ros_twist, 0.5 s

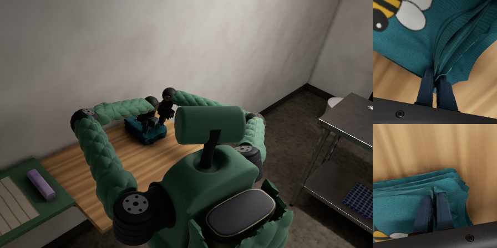R 847 -417 905, 12 10 -99, -97 -18 -14, 7. L 823 -287 903, 15 1 -99, -85 -51 -13, 7. Camera -486 617 2153, 59 -55 -59, -60 -79 13

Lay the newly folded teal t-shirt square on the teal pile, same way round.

right_twist: {linear: {x: 0.001, y: 0.001, z: -0.004}, angular: {x: -0.01, y: 0.02, z: 0.00}}
right_gripper: {position: 0.008}
left_twist: {linear: {x: 0.000, y: 0.001, z: -0.002}, angular: {x: 0.00, y: 0.00, z: 0.00}}
left_gripper: {position: 0.004}
